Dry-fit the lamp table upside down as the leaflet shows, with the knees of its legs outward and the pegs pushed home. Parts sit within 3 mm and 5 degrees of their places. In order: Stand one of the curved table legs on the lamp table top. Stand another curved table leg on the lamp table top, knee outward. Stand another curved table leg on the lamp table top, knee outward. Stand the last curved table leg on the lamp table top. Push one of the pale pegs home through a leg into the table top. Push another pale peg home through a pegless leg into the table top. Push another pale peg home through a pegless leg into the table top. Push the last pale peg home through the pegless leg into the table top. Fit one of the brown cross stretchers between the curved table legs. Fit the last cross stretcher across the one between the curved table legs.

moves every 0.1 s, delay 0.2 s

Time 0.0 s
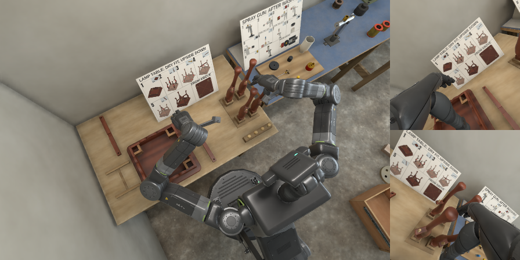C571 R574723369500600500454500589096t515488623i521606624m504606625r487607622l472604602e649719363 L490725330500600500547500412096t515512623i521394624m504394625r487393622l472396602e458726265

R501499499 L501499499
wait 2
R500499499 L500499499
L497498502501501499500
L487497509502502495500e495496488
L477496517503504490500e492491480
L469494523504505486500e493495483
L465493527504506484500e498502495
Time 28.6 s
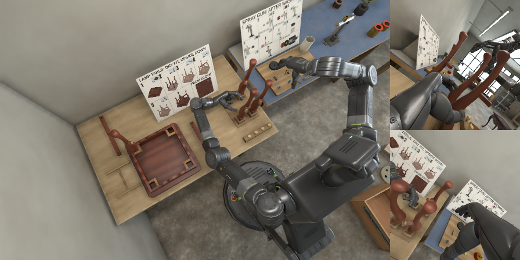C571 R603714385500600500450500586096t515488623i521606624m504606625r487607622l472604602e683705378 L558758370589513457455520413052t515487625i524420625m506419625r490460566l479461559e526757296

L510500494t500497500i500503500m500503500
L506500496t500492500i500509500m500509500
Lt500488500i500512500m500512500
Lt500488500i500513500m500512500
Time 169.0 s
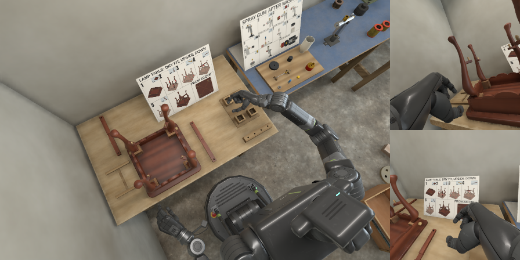C571 R546742362434571474454490588020t515522624i515571625m506543574r490540566l479539560e652744320 L462765242454563563565572476020t515478624i515428625m507457574r490459566l479461559e530735137

B498543466
B498537470
B499524480
hold
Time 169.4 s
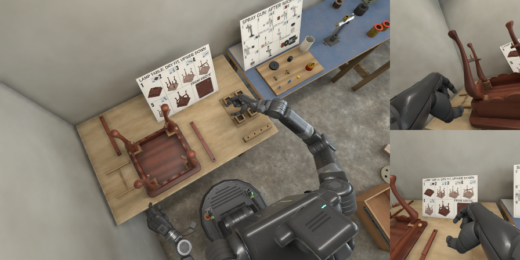C571 R541742355433571480462489592020t515522624i515571625m506543574r490540566l479539560e645745305 L448766244461563567563571470020t515478624i515428625m507457574r490459566l479461559e507735134

B501500499
B500500500
B500502498
B500503497
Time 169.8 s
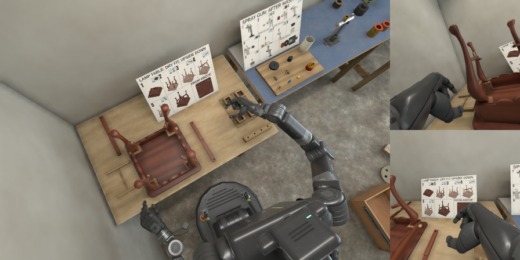C571 R543743355432571482465490593020t515522624i515571625m506543574r490540566l479539560e645744302 L446765246462563568562572468020t515478624i515428625m507457574r490459566l479461559e503735134

B500505497
B499506496
B499506495
B499507494
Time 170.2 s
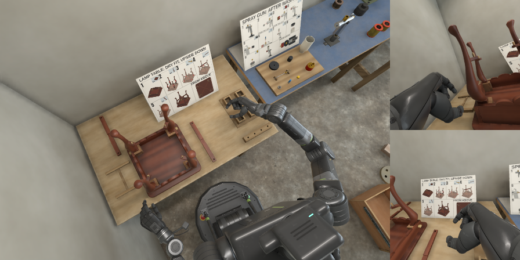C571 R542742354432571482465490593020t515522624i515571625m506543574r490540566l479539560e643745301 L444766246463563568562572468020t515478624i515428625m507457574r490459566l479461559e500735134

B500508494
B500508494
B500508493
B499509492
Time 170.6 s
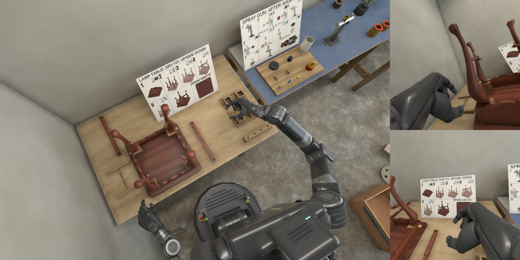C571 R542742353431571484467490594020t515522624i515571625m506543574r490540566l479539560e642744298 L442766247464563569561572467020t515478624i515428625m507457574r490459566l479461559e496735133

B499510492
B499510492
B500510492
B500511492
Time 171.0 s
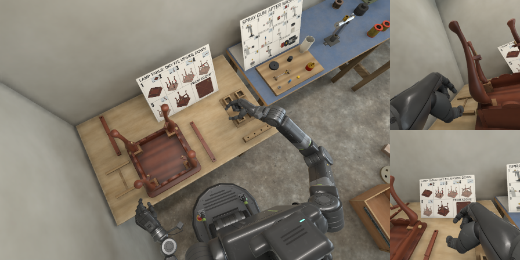C571 R541742352431571485469490595020t515522624i515571625m506543574r490540566l479539560e640744294 L439766248465563570561572465020t515478624i515428625m507457574r490459566l479461559e490735133

B499511491
B499511491
B499510491
B499510492
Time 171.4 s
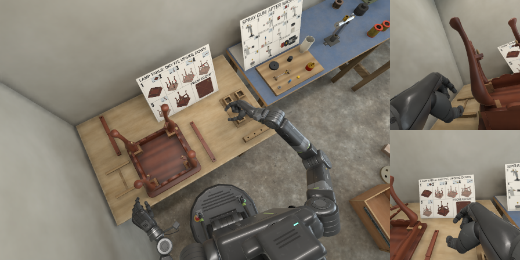C571 R540742350431571487472490595020t515522624i515571625m506543574r490540566l479539560e638744290 L436766249467563571560572464020t515478624i515428625m507457574r490459566l479461559e484735133

B500510492
B500511492
B499510492
B499509492
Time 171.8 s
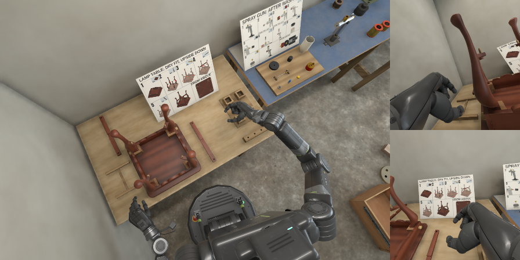C571 R540742349430571489474490596020t515522624i515571625m506543574r490540566l479539560e635744286 L433766251469563571559572462020t515478624i515428625m507457574r490459566l479461559e477735133

B500509493
B500508493
B499507494
B499507495
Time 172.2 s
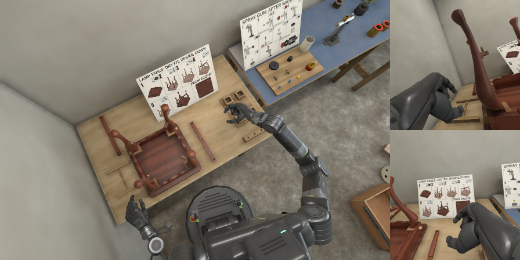C571 R539742347430571491476490597020t515522624i515571625m506543574r490540566l479539560e633744283 L429766252471563572558572461020t515478624i515428625m507457574r490459566l479461559e472735134

B500507495
B500505495
B500504496
B500504498
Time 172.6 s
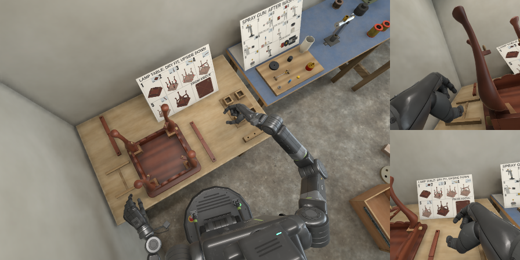C571 R538742347430571492478490597020t515522624i515571625m506543574r490540566l479539560e632744281 L427766253472563573557572460020t515478624i515428625m507457574r490459566l479461559e468735134

B500503498
hold
B500501499
hold
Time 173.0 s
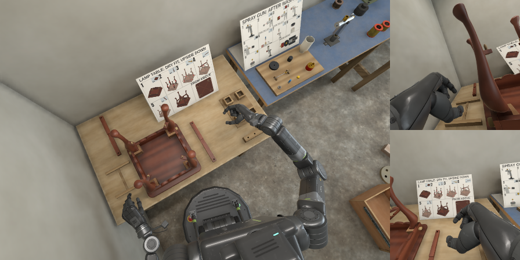C571 R538742346430571492479490597020t515522624i515571625m506543574r490540566l479539560e631744280 L426766253473563573557572460020t515478624i515428625m507457574r490459566l479461559e467735134

hold
hold
hold
hold
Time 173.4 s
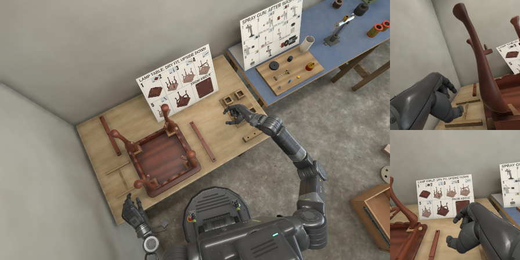C571 R538742346430571492479490597020t515522624i515571625m506543574r490540566l479539560e631744280 L426766253473563573557572460020t515478624i515428625m507457574r490459566l479461559e466735134

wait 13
L500499502500501501500
L498498507498502506500e500506504
L496495513496505514500e503514509
L493493520494507523500e505522514
L490493525491508530500e506529520
L487493529488508536500e506533527
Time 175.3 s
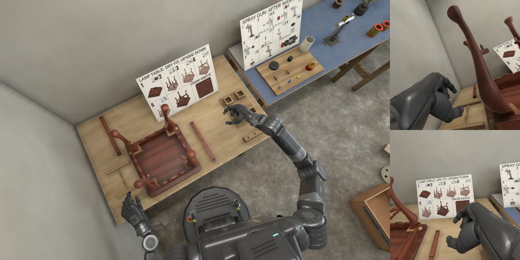C571 R538742346430571492479490597020t515522624i515571625m506543574r490540566l479539560e631744280 L425764257467561572544577454020t515478624i515428625m507457574r490459566l479461559e467740138

L483495530485507540500e506535532
L478497530483505541500
L475500528481503540500e505534541
L474501524480501537500e505529541
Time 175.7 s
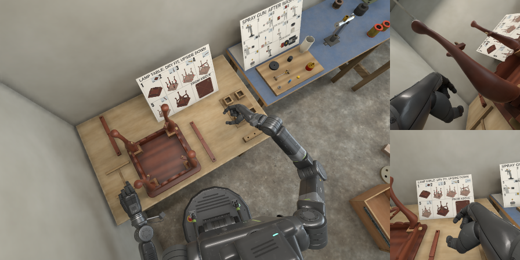C571 R538742346430571492479490597020t515522624i515571625m506543574r490540566l479539560e631745280 L418762269443550566493577436020t515478624i515428625m507457574r490459566l479461559e470755151

L474503520480499532500e504524540
L476504516482499527500e503519537
L481504512485499520500e503514530
L487502508489499513500e502509522
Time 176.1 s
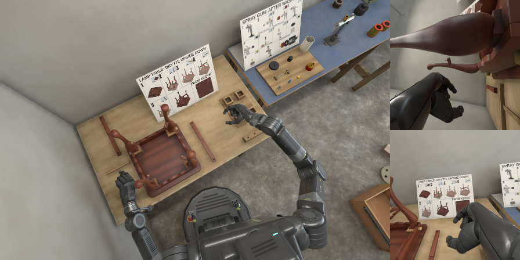C571 R538742346430571492479490597020t515522624i515571625m506543574r490540566l479539560e631744280 L405762278422531554460542419020t515478624i515428625m507457574r490459566l479461559e471766168

L493500504494499507500e502505512
hold
L500500500
hold
